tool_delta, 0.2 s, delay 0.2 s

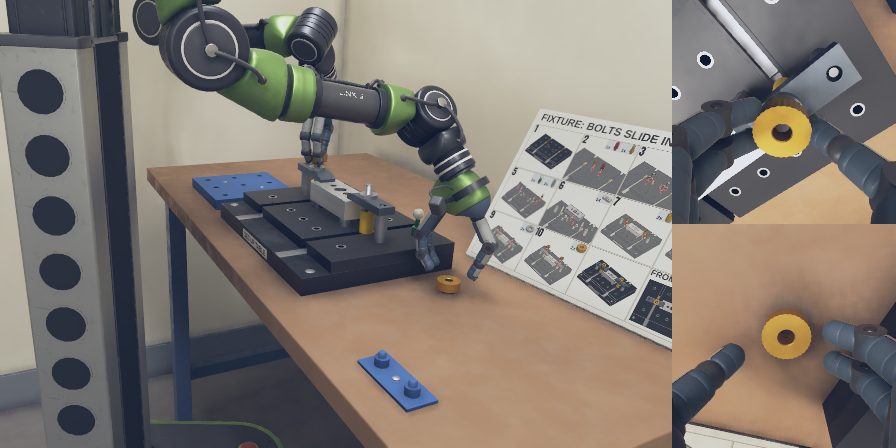R 202 366 878, 0 100 0, -84 0 54, 52, tips 0 -35 145, 12 33 146, -12 34 147. L -22 266 1180, -2 100 -1, 30 1 95, 29, tips 0 23 145, 12 -22 146, -12 -22 147. Base. Camera 413, 2 33 94, 100 -5 0

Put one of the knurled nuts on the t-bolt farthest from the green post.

R502500525500499501491t500506500i500496500m500496500 L500500499500500500504t500503500i500498500m500497500 B500500500
